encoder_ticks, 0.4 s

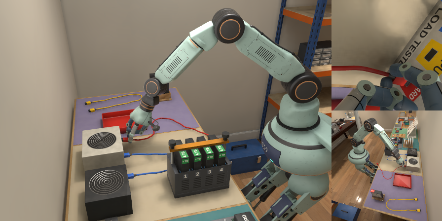R joints 13 38 91 29 18 -41, 620 -124 50, 44 1 -90, 90 3 44, 21, tips 0 28 103, 12 6 147, -11 6 146. Torso joints 239. Base. Camera 688 898 757, -18 -85 -49, -98 22 -2
2200,2480,3088,2377,2251,1586,21,0,28,103,12,6,147,-11,6,146,239,0,0,2048

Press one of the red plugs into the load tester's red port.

2199,2484,3079,2368,2255,1596,21,0,28,100,10,9,146,-10,9,146,239,0,0,2048
